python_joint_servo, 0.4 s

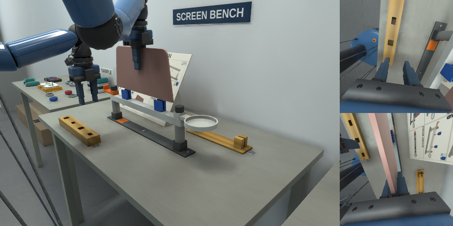R joints -29 28 86 0 -113 130, 523 33 260, 0 0 -100, 98 -18 0, 10. L joints -9 -7 111 0 -104 -91, 384 168 147, 0 0 -100, 98 -18 0, 39. Torso joints 832. Base. Camera -95 -592 387, 74 59 -33, 62 -79 -2
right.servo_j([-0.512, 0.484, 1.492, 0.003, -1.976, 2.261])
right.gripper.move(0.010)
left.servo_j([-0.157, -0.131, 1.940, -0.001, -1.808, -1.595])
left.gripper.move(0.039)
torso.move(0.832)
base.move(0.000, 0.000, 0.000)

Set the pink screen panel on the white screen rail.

right.servo_j([-0.510, 0.466, 1.442, 0.003, -1.907, 2.259])
right.gripper.move(0.000)
left.servo_j([-0.157, -0.129, 1.938, 0.000, -1.808, -1.595])
